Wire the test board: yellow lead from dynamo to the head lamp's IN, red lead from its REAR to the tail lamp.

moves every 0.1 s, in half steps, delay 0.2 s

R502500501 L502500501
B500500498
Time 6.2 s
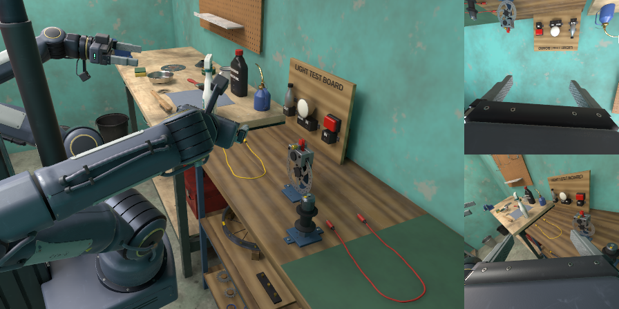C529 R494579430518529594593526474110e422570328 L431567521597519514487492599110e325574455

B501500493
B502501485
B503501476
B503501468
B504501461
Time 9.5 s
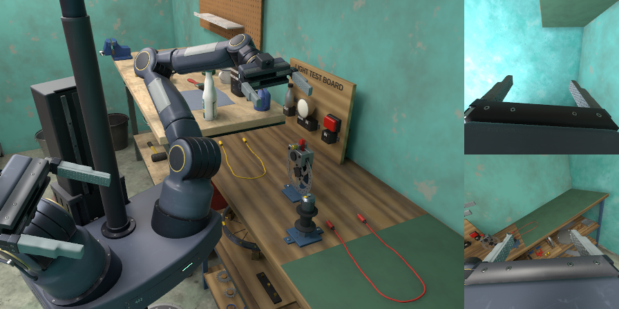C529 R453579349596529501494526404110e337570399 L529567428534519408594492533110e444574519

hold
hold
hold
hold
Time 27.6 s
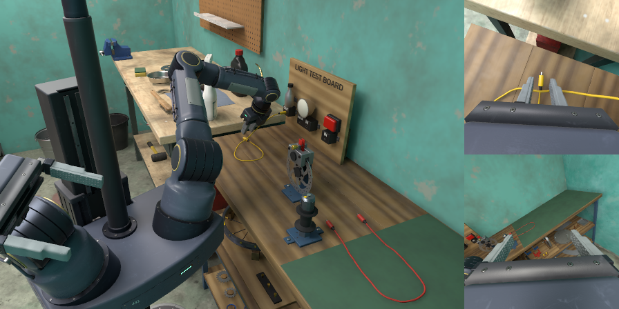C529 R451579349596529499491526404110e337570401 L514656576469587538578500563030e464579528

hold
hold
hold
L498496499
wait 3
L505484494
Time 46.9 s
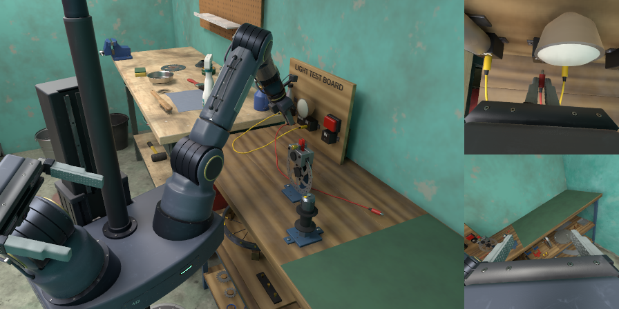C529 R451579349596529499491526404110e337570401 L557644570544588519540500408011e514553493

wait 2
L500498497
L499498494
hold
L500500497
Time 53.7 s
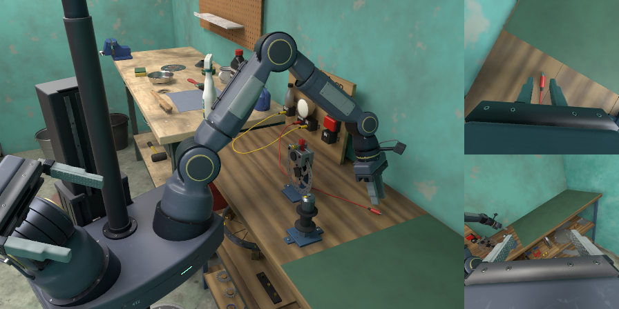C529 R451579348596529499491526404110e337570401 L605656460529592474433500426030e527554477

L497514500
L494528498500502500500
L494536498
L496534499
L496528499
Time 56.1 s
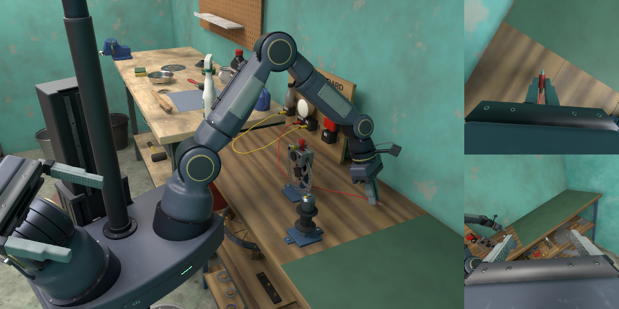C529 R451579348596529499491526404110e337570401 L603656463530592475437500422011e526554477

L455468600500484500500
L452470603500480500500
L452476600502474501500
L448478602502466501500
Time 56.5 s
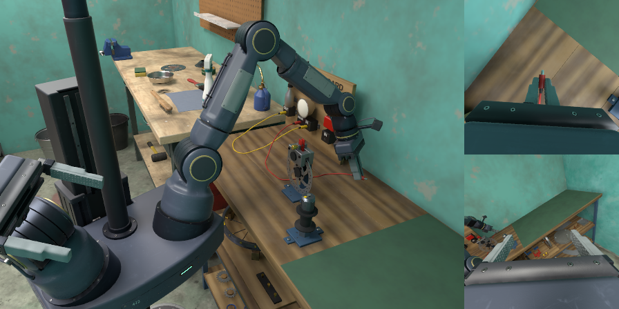C529 R451579348596529499491526404110e337570401 L594647484534592480449500414011e514546479

L446484598500458503500
L443488595500452503500
L444492591502446501500
L443496585502444501500
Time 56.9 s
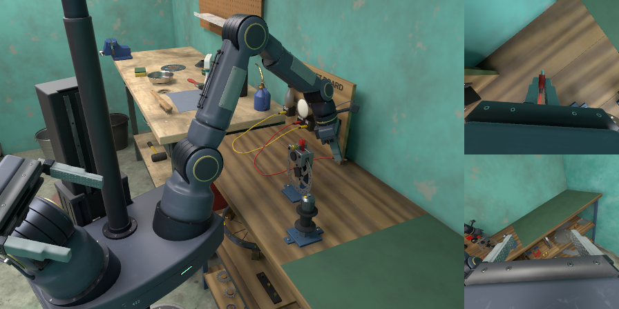C529 R451579348596529499491526404110e337570401 L583644504537592490475499403011e507543478

L448498576500446503500
L450498578500444503500
L468502574500446500500
L489508571500452500500
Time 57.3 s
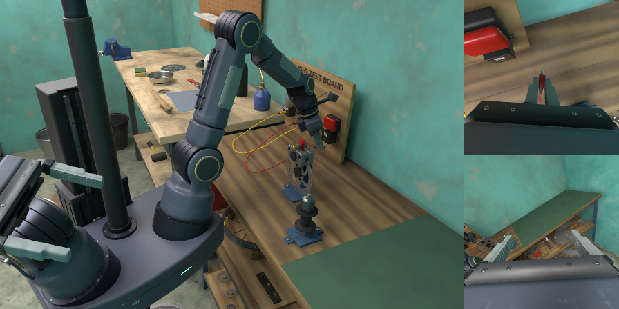C529 R451579348596529499491526404110e337570401 L572643521537593505514500401011e504541477

L511510553500466500500
L525508533502480501500
L521504512502492501500
hold
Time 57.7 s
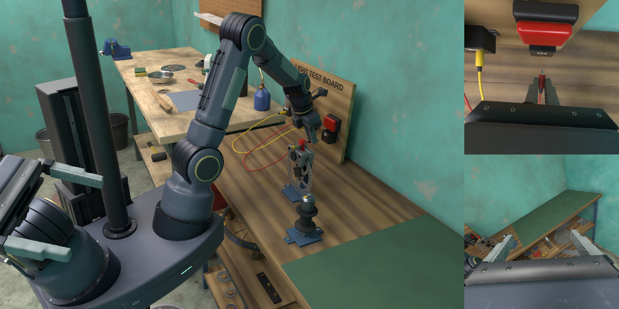C529 R451579349596529499491526404110e337570401 L572645532534593513538499408011e507543479

hold
hold
hold
hold
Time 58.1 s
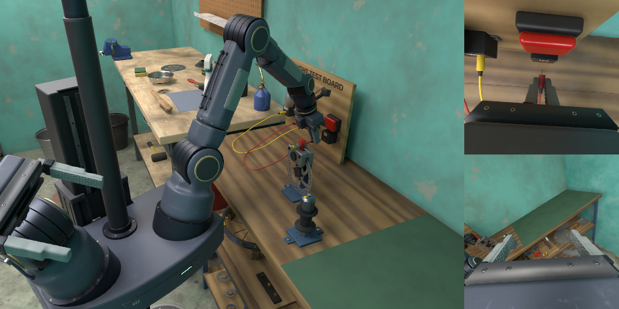C529 R451579348596529499491526404110e337570401 L574645533534593515540500408011e509544480

hold
L500498497
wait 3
L509500505
L516500508499498502500
L521498509
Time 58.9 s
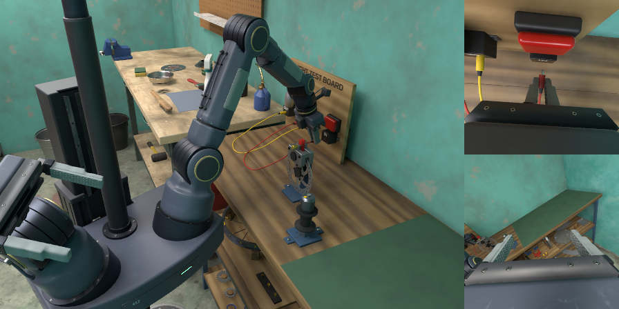C529 R451579348596529499491526404110e337570401 L574645533534593515540500408011e509544480

L519498508
L516498508
L518498507
L519498508
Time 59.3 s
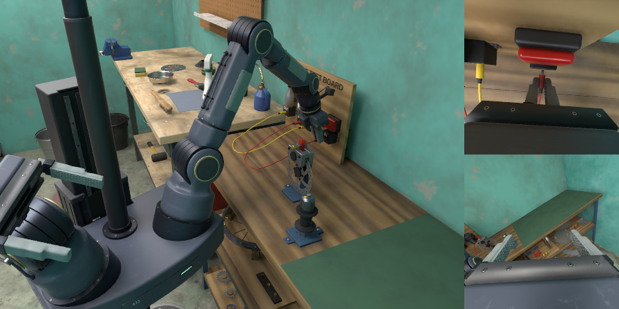C529 R451579348596529499491526404110e337570401 L577645534532594514541500409011e512546481

L521498509
L519500508
hold
hold
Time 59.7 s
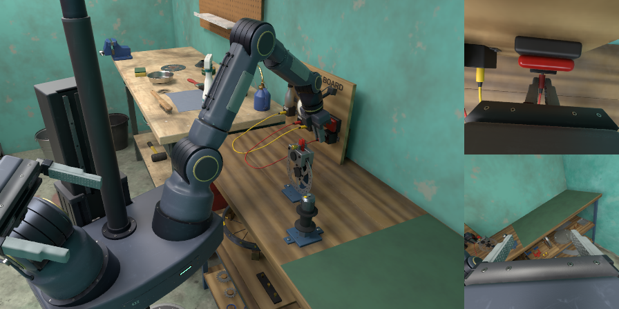C529 R450579348596529499491526404110e337570401 L579645535531594513541499409011e514548482

L504498501
L497500497
L495500496
hold
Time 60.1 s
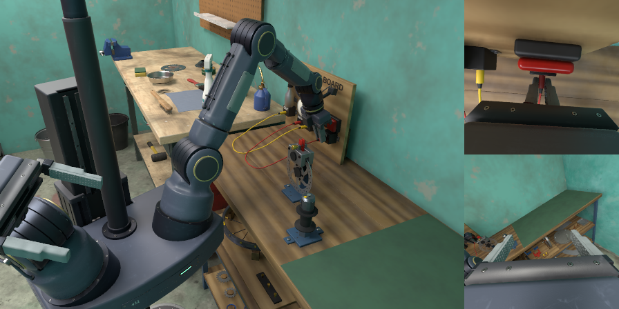C529 R451579348596529499491526404110e337570401 L579645535532594514541500409011e513547482

L495498496
hold
hold
L498498499500500500500
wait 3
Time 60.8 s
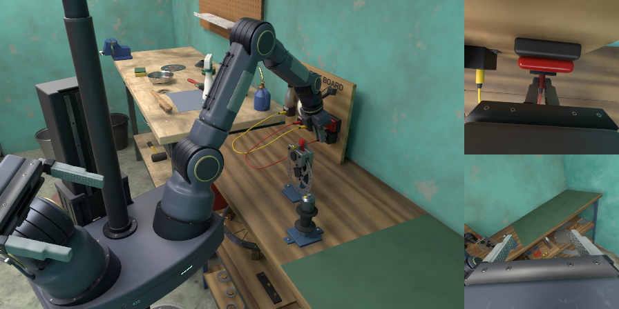C529 R451579349596529499491526404110e337570401 L579645535533593515541500409011e513547481

L498498499500500500519
hold
hold
hold
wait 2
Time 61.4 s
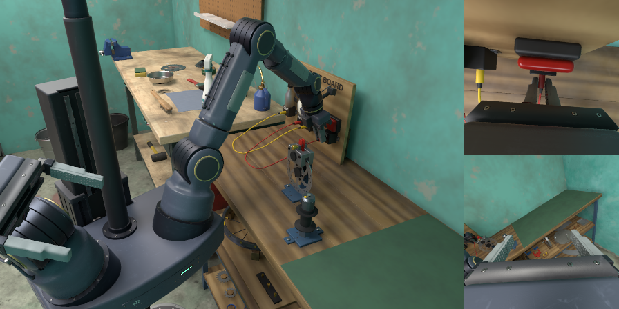C529 R451579348596529499491526404110e337570401 L579645535533593515541500409021e513547481

L497492497
L491478495
L481460492
L466440488
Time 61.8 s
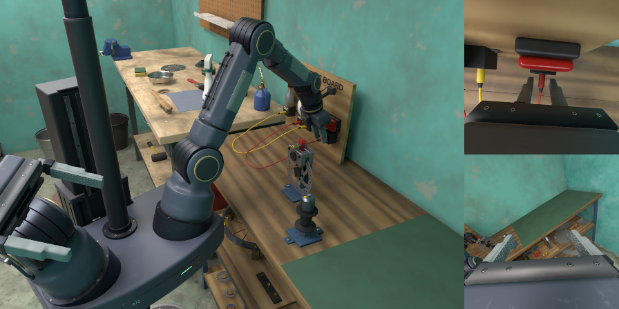C529 R451579349596529499491526404110e337570401 L578643535533593515541500409030e512546481

L453428485499500502540
L440424485499500502540
L435428485500500500540
L435432485500500500540
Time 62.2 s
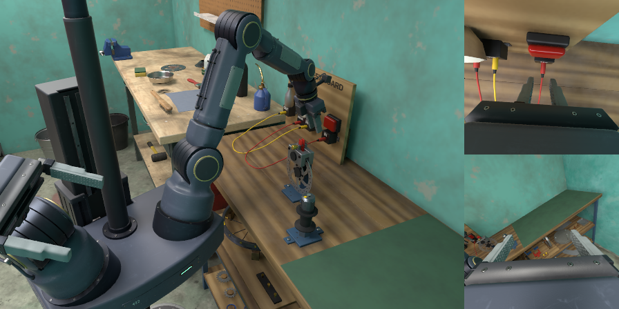C529 R451579348596529499491526404110e337570401 L570630532533593514541500409030e501540475

L445442486500502500540
L459456490499502502527
L472472493499500502500
hold
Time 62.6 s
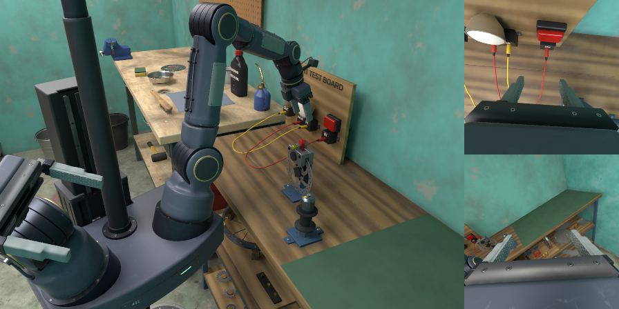C529 R451579348596529499491526404110e337570401 L559619530533593514540500408070e490536470

hold
L501500498
hold
hold
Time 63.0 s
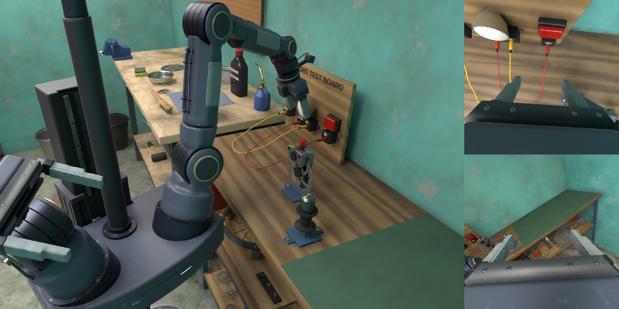C529 R451579348596529499491526404110e337570401 L557616529533593514540500409080e487535468

hold
hold
hold
hold
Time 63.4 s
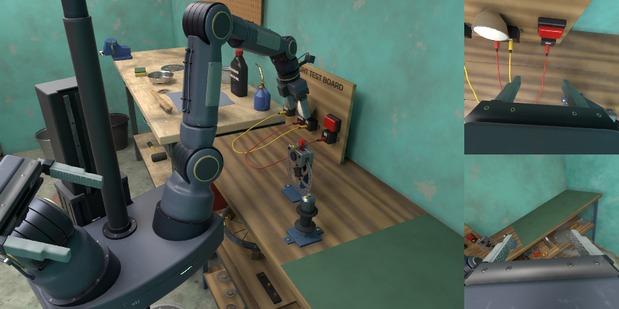C529 R451579348596529499491526404110e337570401 L557616529533593514540500409080e486535468

hold
hold
hold
hold
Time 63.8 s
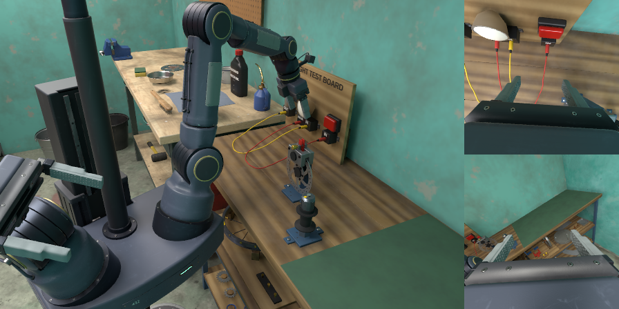C529 R451579348596529499491526404110e337570401 L557616529533593514540500409080e487535468

done
